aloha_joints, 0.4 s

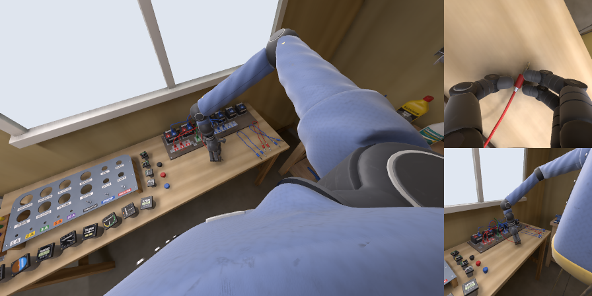R joints 86 28 -127 103 -67 -2 17, 584 -210 12, -23 -17 -96, -83 55 10, 16, tips 0 -20 159, 15 19 160, -15 19 160. Torso joints 917. Base. Head -24 57. Camera 123 -34 870, 50 -22 -84, -40 -92 0
[1.505, 0.492, -2.213, 1.806, -1.162, -0.032, 0.290, 0.10, 0.000, -0.020, 0.159, 0.015, 0.019, 0.160, -0.015, 0.019, 0.160, 0.917, 0.000, 0.000, 0.000, -0.411, 0.988]

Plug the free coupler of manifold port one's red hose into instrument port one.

[1.505, 0.491, -2.213, 1.805, -1.161, -0.032, 0.289, 0.05, 0.000, -0.015, 0.159, 0.015, 0.014, 0.160, -0.015, 0.014, 0.160, 0.917, 0.000, 0.000, 0.000, -0.409, 0.987]
